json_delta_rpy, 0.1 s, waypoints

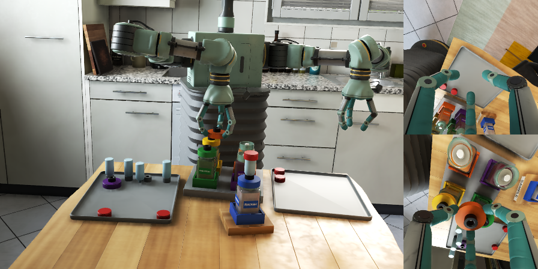R 414 -110 184, 0 -1 -100, 90 -43 1, 51, tips 0 -33 146, 29 17 146, -30 17 146. L 441 334 209, 0 0 -100, 71 71 0, 49, tips 0 33 147, 28 -16 147, -28 -16 146. Base. Camera 1587 -380 525, -94 18 -28, 18 98 4

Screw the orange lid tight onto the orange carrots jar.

{"right": {"position": {"x": -17.2, "y": 74.2, "z": 0.0}, "rotation": {"roll": 0.2, "pitch": 0.2, "yaw": 11.2}, "grip": 0.25, "thumb": {"thumb_x": 0.0, "thumb_y": 14.2, "thumb_z": -5.0}, "index": {"index_x": -20.0, "index_y": -10.9, "index_z": -8.0}, "middle": {"middle_x": 20.1, "middle_y": -10.9, "middle_z": -8.0}}, "left": {"position": {"x": -0.1, "y": 0.0, "z": 0.1}, "rotation": {"roll": -0.3, "pitch": -0.2, "yaw": -0.5}, "thumb": {"thumb_x": 0.0, "thumb_y": 0.1, "thumb_z": 0.0}, "index": {"index_x": 0.1, "index_y": -0.1, "index_z": -0.1}, "middle": {"middle_x": 0.4, "middle_y": 0.3, "middle_z": 0.0}}, "base": {"forward": -0.7, "left": -0.1, "turn_left": 0.0}}
